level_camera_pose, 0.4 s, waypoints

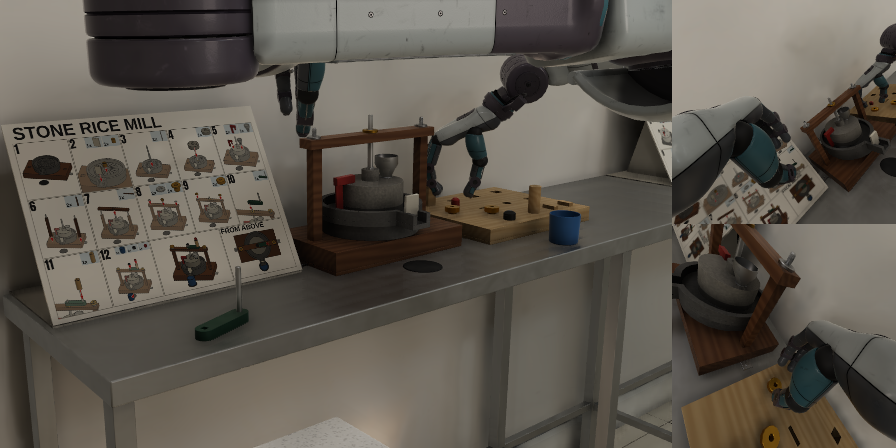R 234 334 1625, -4 100 2, -97 -5 25, 42, tips 22 26 153, 33 88 154, 9 89 154. L -55 139 1217, -3 90 43, 24 42 -87, 40, tips 21 -27 153, 34 -88 155, 9 -87 155. Base. Camera 419, 0 25 97, 100 0 0
R558584656496600502403495525042t500500500i500500500m500500500 L486535554497590543524542413040t500500500i500500500m500500500 B500500500

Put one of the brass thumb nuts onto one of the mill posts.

R558589656495600502403495525041t500501500i500499500m500500501 L486535554497590543524542413035t500496500i500503500m500501500
